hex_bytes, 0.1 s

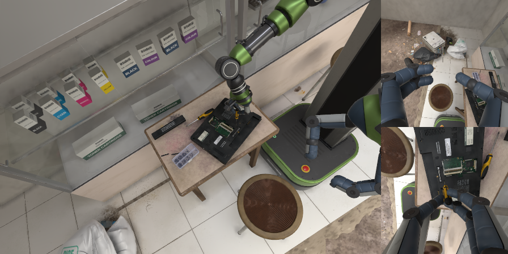R 63 791 479, -6 100 3, -72 -6 69, 0, tips 0 -7 144, 12 13 146, -12 5 146. L 148 373 96, -65 64 -40, -52 -1 85, 38, tips 0 28 129, 12 -27 130, -12 -27 130. Camera 1608, -16 87 46, 98 18 0

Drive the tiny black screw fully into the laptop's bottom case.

7F180680180A827541FFF800800800800800800800800800800800800800800800B44800800800800800800800800800
